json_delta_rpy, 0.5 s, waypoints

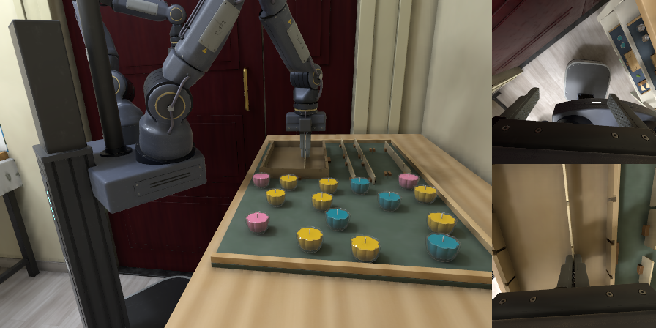R 416 -338 885, 1 1 -100, 64 -77 0, 1. L 308 163 1097, 0 0 -100, 0 -100 0, 110. Base. Camera -286 -938 1166, 59 74 -32, 77 -63 -5

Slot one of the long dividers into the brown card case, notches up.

{"right": {"position": {"x": 0.6, "y": 1.4, "z": -5.9}, "rotation": {"roll": -0.7, "pitch": 0.9, "yaw": 0.0}, "grip": 0.24}, "left": {"rotation": {"roll": 0.0, "pitch": -0.1, "yaw": 0.0}}, "base": {"forward": 0.0, "left": 0.1, "turn_left": 0.0}}
